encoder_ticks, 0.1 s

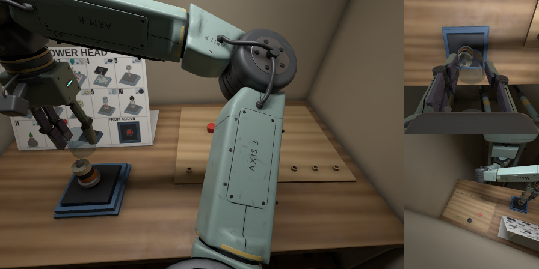R joints 25 117 -65 106 -56 104 -87, 542 243 183, 1 -1 -100, -2 -100 0, 47. Torso joints 589. Base. Head -3 43. Camera 238 -4 464, 73 -4 -69, -5 -100 0
2327,3378,1312,3258,1406,3233,1060,47,589,0,0,2048,2016,2543

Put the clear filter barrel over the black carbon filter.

2295,3374,1309,3268,1407,3223,1098,43,589,0,0,2048,2016,2542
